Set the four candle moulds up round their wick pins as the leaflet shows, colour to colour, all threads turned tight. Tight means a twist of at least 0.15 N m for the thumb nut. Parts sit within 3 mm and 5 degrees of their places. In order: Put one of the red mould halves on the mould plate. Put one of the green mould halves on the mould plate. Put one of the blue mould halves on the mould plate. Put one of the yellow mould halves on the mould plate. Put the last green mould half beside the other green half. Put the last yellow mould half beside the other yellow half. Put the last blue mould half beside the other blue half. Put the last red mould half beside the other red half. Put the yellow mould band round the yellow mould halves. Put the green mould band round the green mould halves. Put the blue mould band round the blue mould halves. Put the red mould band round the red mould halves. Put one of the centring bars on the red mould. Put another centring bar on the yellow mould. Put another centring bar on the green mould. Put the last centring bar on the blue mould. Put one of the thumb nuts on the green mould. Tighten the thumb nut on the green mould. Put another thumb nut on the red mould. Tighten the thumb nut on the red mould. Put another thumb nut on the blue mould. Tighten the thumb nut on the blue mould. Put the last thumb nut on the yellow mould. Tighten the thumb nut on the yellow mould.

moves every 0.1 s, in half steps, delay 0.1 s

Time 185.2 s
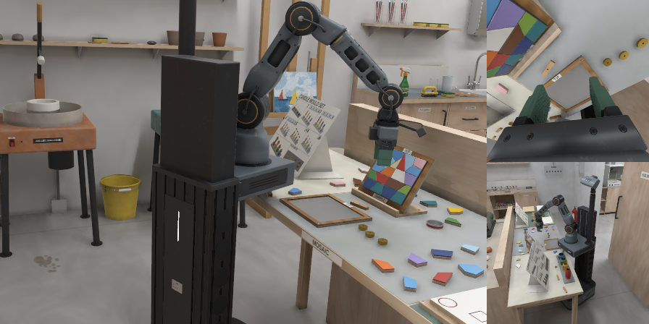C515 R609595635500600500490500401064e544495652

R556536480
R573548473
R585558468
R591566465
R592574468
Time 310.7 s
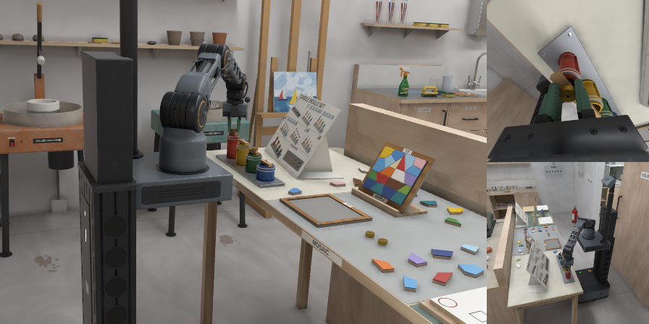C515 R497607778501600500599499490023e477531700

R497498496500606500500
R497498496500606500500
R497498496500608500500
R497498496500608500500
R497498496500608500500
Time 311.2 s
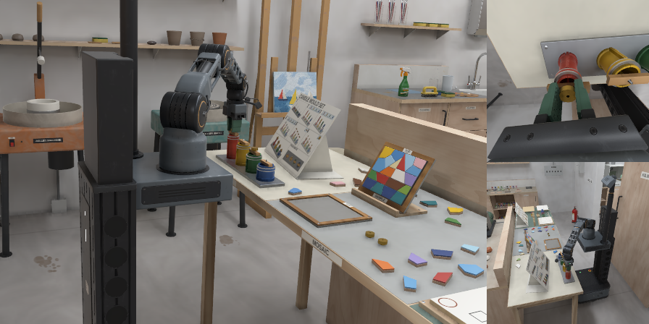C515 R497607778501600501542500409023e477531700

R497498496498606499500
R497498496500606500500
R497498496500608500500
R496498498500604500500
R500498500500496500500
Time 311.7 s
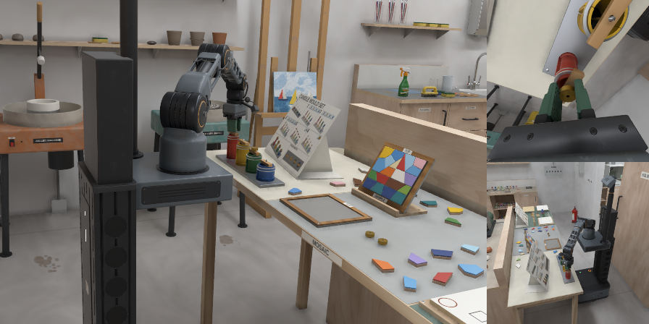C515 R497607778501600500445501416023e477531700

hold
hold
hold
hold
R498498499500514500500
R498498499500530500500
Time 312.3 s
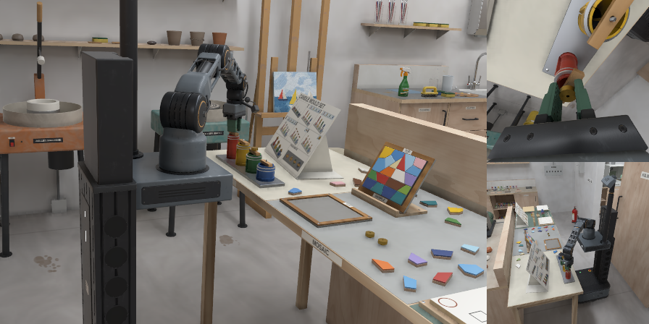C515 R497607778501600500455501411023e477531700

R498498499500536500500
R498498499500536500500
R500498500500538500500
R500498500500536500500
R501498498500522500500
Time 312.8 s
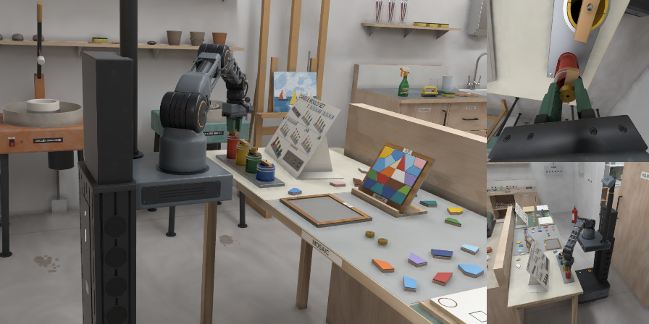C515 R497607778501600500430501429023e477531700

R501498498500510500500
hold
hold
hold
hold
R500498500500502500513
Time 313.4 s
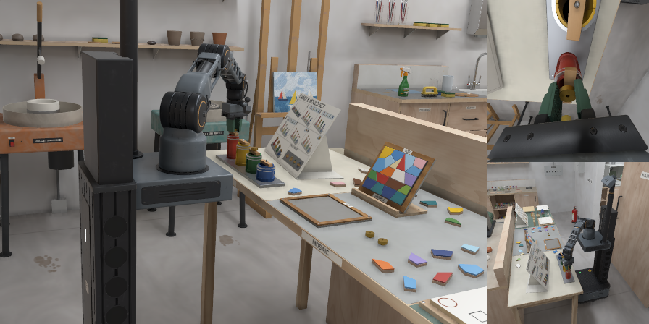C515 R497607778501600500423501436023e477531700

hold
hold
hold
hold
hold
R498492499
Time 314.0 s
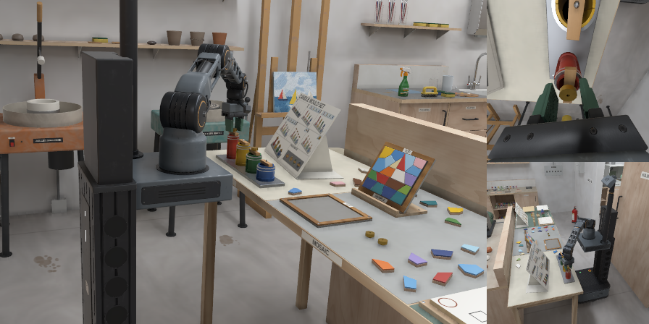C515 R497607778501600500423501436036e477531700

R498476499499500502500
R506470489499498502500
R520480467500494500500
R532488440500486500505
R544490417500474500500
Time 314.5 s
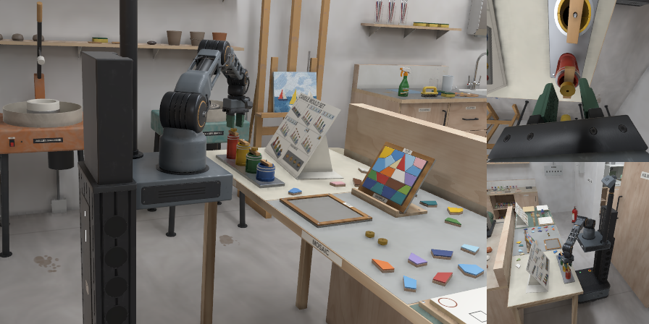C515 R499602775500600500424500435036e478526697

R554490404500466500500
R558492395499460502500
R560494392499456502500
R560498392500454500500
R559500393500452500500
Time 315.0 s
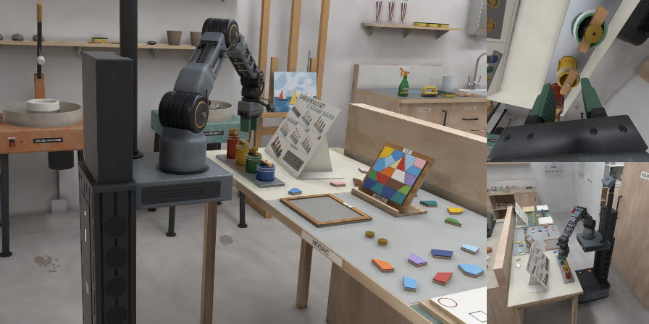C515 R512600751500600500446500416041e483509681

R562500392500450500500
R562502392498448499500
R562506392498448499500
R561508394500448500500
R563510395500446500500
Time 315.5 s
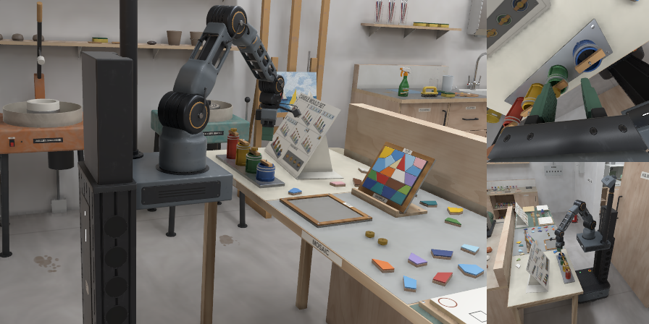C515 R530601718500600501495501400041e488500666

R563512395498444499500
R564516393498444499500
R565518394500444500500
R564520396500446500500
R562522397498446499500
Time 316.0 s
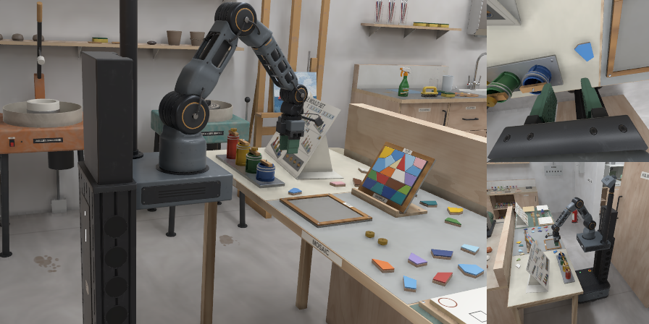C515 R547605689500600501546501411041e495498654

R562524397498444499500
R563526395500444500500
R564528393500444500500
R564528393498444499500
R561526394499448497500
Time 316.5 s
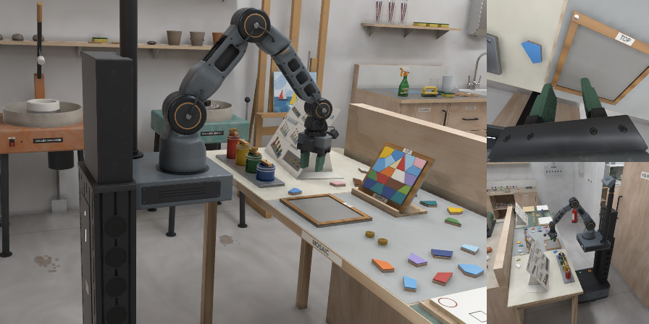C515 R564611660500600501585501447041e506502644

R561526394501448498500
R559526393500448500500
R559528393498450499500
R560528392498452499500
R559528393500454500500
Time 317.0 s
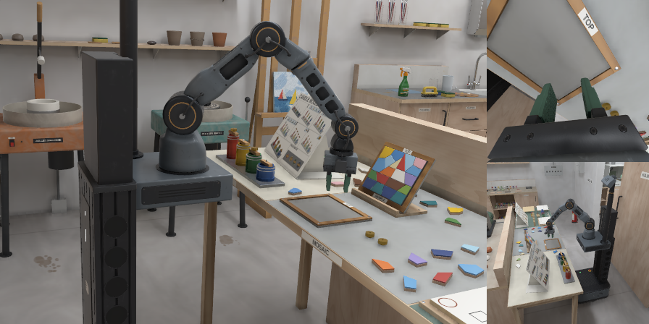C515 R579618631500600500600500494041e518511631

R559530393501454498500
R555530398499458497500
R549528408498464499500
R540526429498472499500
R528526452501484498500
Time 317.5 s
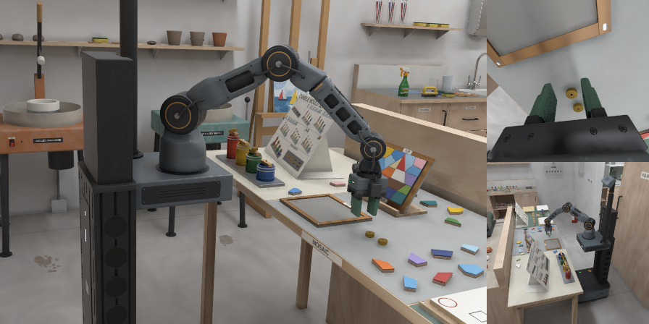C515 R594626603499600500594500534041e528526617

R514520474501492498500
R507510488
R504502497498500499500
hold
hold
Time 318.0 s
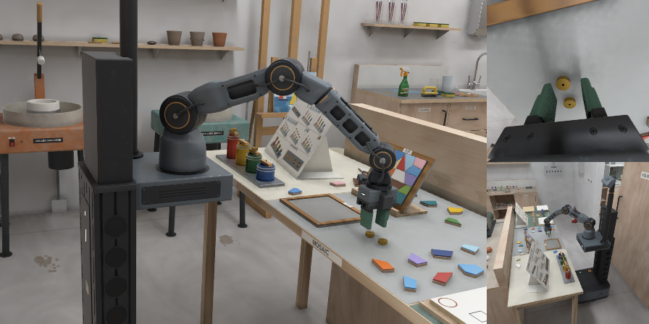C515 R598630595500600500591500542041e530533613

R493512496
R486526492500502500500
R489534494
R496532498
R500520500
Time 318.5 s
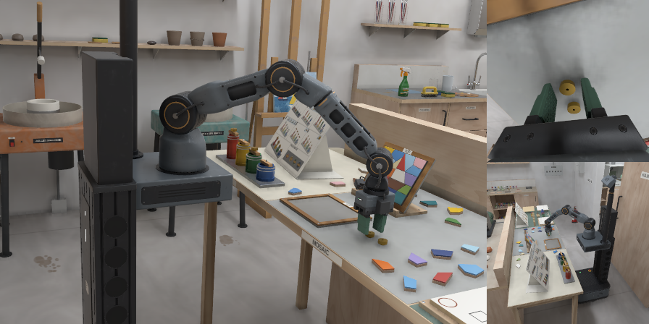C515 R596635594500600500591500541041e531535612

hold
hold
R499500502498500499472
hold
R500500500
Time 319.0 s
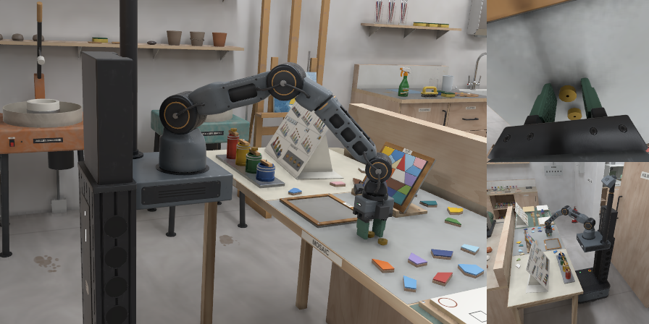C515 R596637594500600500591500541041e531536612

hold
hold
hold
hold
hold
R501482498
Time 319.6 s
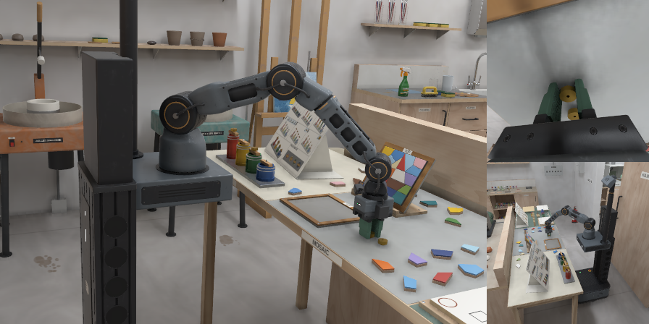C515 R596637594501600499591500541024e531536612

R501464498
R494462511500496500500
R485468528501492503500
R472472553501486503500
R459472573500480500500
